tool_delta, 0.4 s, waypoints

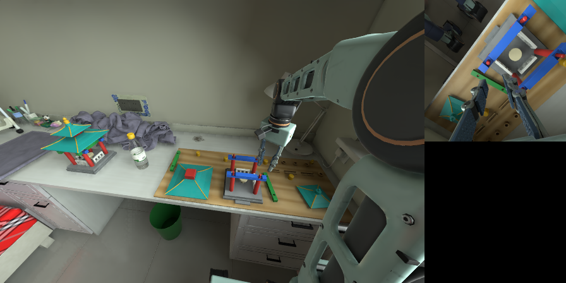R 213 404 400, 0 100 -1, -73 1 69, 33. Base. Camera 589, 0 59 80, 100 0 0

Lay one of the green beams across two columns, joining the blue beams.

R467481562500500448500 B500500500
